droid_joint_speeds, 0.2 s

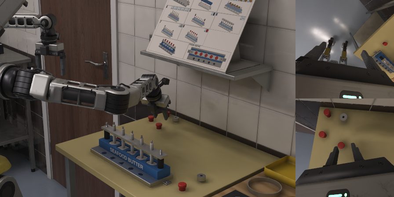R joints 62 72 -64 80 -104 56 11, 548 -490 68, 52 -2 -85, -5 -100 -1, 40. L joints 118 5 -96 82 -62 90 -104, 401 -48 248, 0 0 -100, 0 -100 0, 110. Torso joints 434. Base. Camera -1106 -1205 757, 86 40 -32, 43 -90 0

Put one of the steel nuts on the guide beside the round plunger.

[0.16, -0.69, -0.03, -0.73, -0.68, -0.08, 0.70, 0.64, 0.00, 0.00, 0.00, 0.01, 0.00, 0.00, 0.00, 0.00, 0.000, 0.000, 0.000, 0.00]
